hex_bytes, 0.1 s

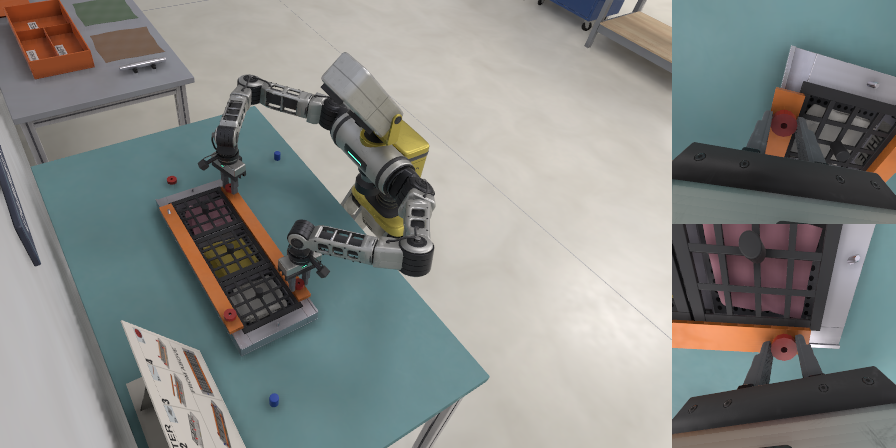R -236 1193 1252, 0 100 0, -76 0 65, 32. L 7 1193 878, 0 100 0, -83 0 -56, 32. Base. Camera 1267, 7 73 68, 100 -9 0

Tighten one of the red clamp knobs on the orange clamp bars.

8008008007FD80BA9ED068008008007FF800A9AD1C800800800
